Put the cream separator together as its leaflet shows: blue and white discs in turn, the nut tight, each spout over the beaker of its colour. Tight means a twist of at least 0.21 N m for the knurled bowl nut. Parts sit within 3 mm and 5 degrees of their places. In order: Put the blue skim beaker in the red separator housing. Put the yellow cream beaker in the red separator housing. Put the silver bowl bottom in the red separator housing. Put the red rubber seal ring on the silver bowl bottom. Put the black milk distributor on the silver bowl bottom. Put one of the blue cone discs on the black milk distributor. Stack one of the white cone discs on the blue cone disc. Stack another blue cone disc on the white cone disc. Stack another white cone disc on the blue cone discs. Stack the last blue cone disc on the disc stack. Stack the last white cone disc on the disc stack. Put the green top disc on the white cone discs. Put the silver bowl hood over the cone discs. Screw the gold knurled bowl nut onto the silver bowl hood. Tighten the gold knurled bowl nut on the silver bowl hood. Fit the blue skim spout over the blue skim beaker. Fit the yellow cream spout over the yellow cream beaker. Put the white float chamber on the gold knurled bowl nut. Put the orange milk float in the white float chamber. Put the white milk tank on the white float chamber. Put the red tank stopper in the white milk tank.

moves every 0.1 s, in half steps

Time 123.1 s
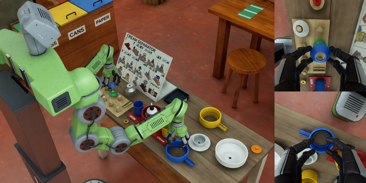C543 R527829506500600500409500542030t519477646i518523647m482523647r482477646e458780475 L438835630500600501574500567045t519531646i518470646m482473646r482528646e393780568

L575452417
L575454417
L575456417
L577458418
L576460415
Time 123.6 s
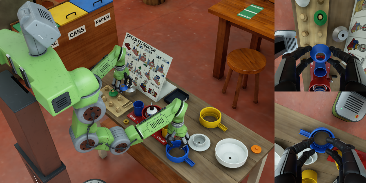C543 R527829506500600500409500542030t519477646i518523647m482523647r482477646e458780475 L458823609500600501574500567045t519531646i518470646m482473646r482528646e399777562

L576460415
L576462415i501517496m501513496r501486496
L576464415
L576466415
L578468414
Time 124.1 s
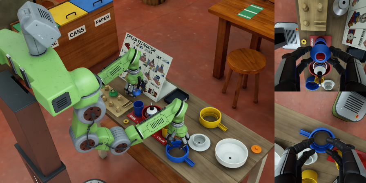C543 R527829506500600500409500542030t519477646i518523647m482523647r482477646e458780475 L478814588500600500574500567045t519531646i518470646m482473646r482528646e411772557

L576470415
L572476417
L564484426t499488497i501517496m501513497r501486497
L547498446
L529508467i501517496m501513497r501487497
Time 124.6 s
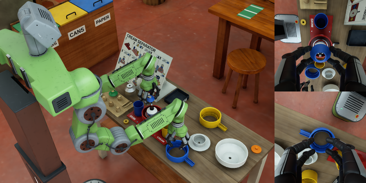C543 R527829506500600500409500542030t519477646i518523647m482523647r482477646e458780475 L496809568499600500574500567045t519531646i518470646m482473646r482528646e424767552

L510510485i501517496m501513497r501487496
Li501517496m501513497r501487496
Li501517496m501513497r501487496
L497498500i501517496m501514497r501487497
Li501517496m501514497r501487497
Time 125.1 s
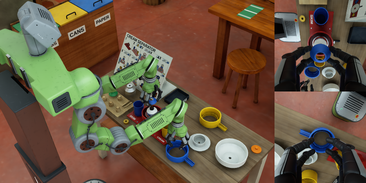C543 R527829506500600500409500542030t519477646i518523647m482523647r482477646e458780475 L498811567500600500574500567045t518531646i518470646m482473646r482528646e425768551

Li501517496m501514497r501487497
Li501517496m501514496r501487496
Li501517496m501513496r501487496
Li501517496m501513496r501487496
Li501517496m501513496r501487496
Li501517496m501513497r501487497
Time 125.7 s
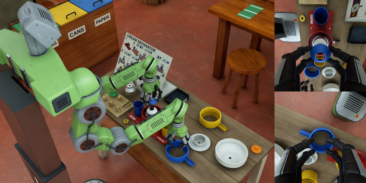C543 R527829506500600500409500542030t519477646i518523647m482523647r482477646e458780475 L498811566500600500574500567045t518531646i518470646m482473646r482528646e425768551

Li501517496m501513497r501487497
L496498502i501517496m501513497r501487497
Li501517496m501513497r501487497
Li501517496m502513497r501487497
Li502517496m502513497r502487497
Li502517496m502513496r502487496
Li502517496m502513496r502487496
L496508499i502517496m502513497r502487497
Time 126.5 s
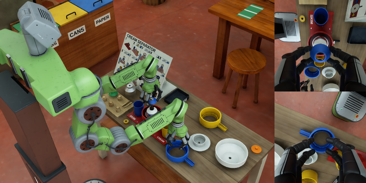C543 R527829506500600500409500542030t519477646i518523647m482523647r482477646e458780475 L498811567500600500574500567045t518531646i518470646m482473646r482528646e425768551

L497522497i502517496m502513497r502487497
L497538497i502517496m502513497r502487497
L497546497i502517496m502513497r502487497
L498546499i502517496m502513497r502487497
L498538499i502517496m502513497r502487497
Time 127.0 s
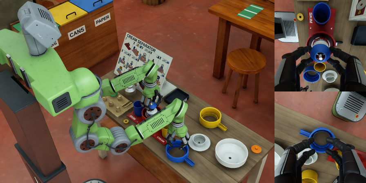C543 R527829506500600500409500542030t519477646i518523647m482523647r482477646e458780475 L498820566500600500574501567045t518531646i518470646m482473646r482528646e424772551

L497530500i502517496m502513497r502487497
L494526500i502517496m502513497r502487497
L497522500i502517496m502513497r502487497
L497520500i502517496m502513497r502487497
L497514500i502517496m502513497r502487497
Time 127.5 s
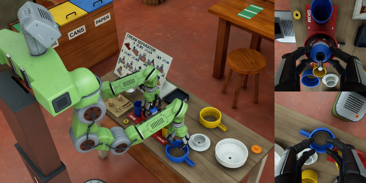C543 R527829506500600500409500542030t519477646i518523647m482523647r482477646e458780475 L498827566500600500574500567045t518531646i518470646m482473646r482527646e423774550

Li502517496m502513497r502487497
Li502517496m502513496r502487496
Li502517496m502513497r502487497
Li502517496m502513497r502487497
Lt500494499i501509499m501507499r501493499
L497500500t500499500i500501500m500501500r500499500
Lt500501500i500499500m500499500r500501500
Lt500502500i500499500m500499500r500502500
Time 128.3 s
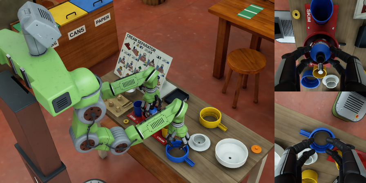C543 R527829506500600500409500542030t519477646i518523647m482523647r482477646e458780475 L498828566500600500574500567048t519532647i518468647m482472647r482529646e423774550

Lt500502500i500498500m500498500r500502500
Lt500503500i500498500m500497500r500503500
L497486500i500498500
L497466500t500501500
L488452508t500499500m500497500r500503500
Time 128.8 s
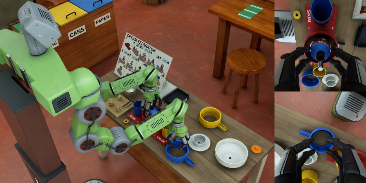C543 R527829506500600500409500542030t519477646i518523647m482523647r482477646e458780475 L498825566500600500574500567054t519536646i518466647m482469647r482532646e423774550

L472450520t500499500m500497500
L449458538m500497500
L426472555
L410486567
L406498572
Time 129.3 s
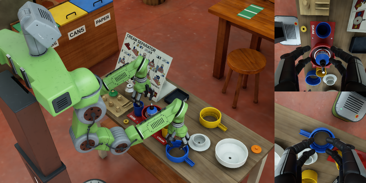C543 R527829506500600500409500542030t519477646i518523647m482523647r482477646e458780475 L486817575501600500574499567053t519535646i518466647m482466646r482534646e413775553

L406506572
L407512570
L407516570
L407520570
L407522570
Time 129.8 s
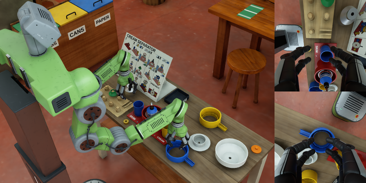C543 R527829506500600500409500542030t519477646i518523647m482523647r482477646e458780475 L463819593501600499574500567053t519535646i518466647m482466646r482534646e397778555

L407524570
L408526569
L408528569
L410530567
L410532567
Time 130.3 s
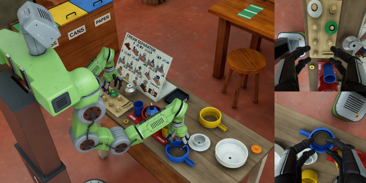C543 R527829506500600500409500542030t519477646i518523647m482523647r482477646e458780475 L438826612501600499574500567053t519535646i518466647m482466646r482534646e387781557

L412534567
L414536565
L418540561
L425542556
L441538544
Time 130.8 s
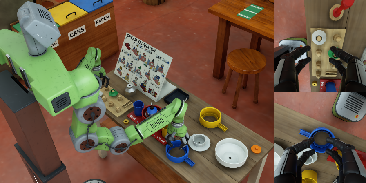C543 R527829506500600500409500542030t519477646i518523647m482523647r482477646e458780475 L417836628500600499574501567053t519535646i518466647m482466646r482534646e383784561

L461534530
L481524513
L492510503
hold
hold
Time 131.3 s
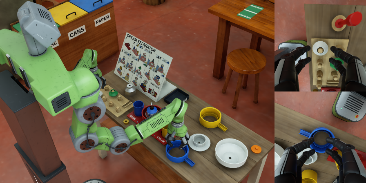C543 R527829506500600500409500542030t519477646i518523647m482523647r482477646e458780475 L411842633500600500574500567053t519535646i518466647m482466646r482534646e382785562

hold
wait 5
L500500497
hold
hold
hold
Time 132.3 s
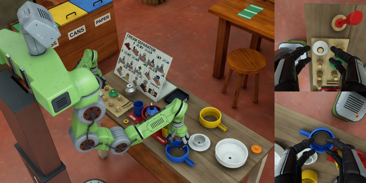C543 R527829506500600500409500542030t519477646i518523647m482523647r482477646e458780475 L411842632500600500574500567053t519535646i518466647m482466646r482534646e382785562

L501516498
L501532498
L500542497
L498542499501502498500
L498532499
